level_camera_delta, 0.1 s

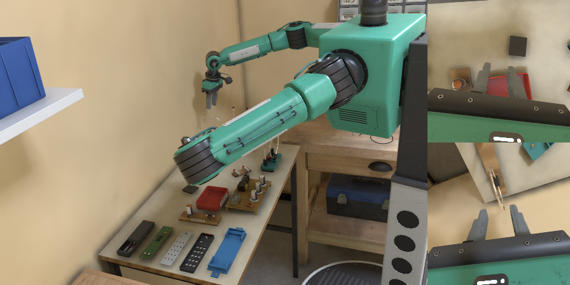R -83 676 1726, -16 99 5, -51 -4 -86, 39. L -156 779 1261, -42 84 34, 64 0 77, 29. Base. Camera 887, -5 45 89, 99 11 0

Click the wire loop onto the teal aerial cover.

R486495498504482497500 L500500499500500500500 B500500500
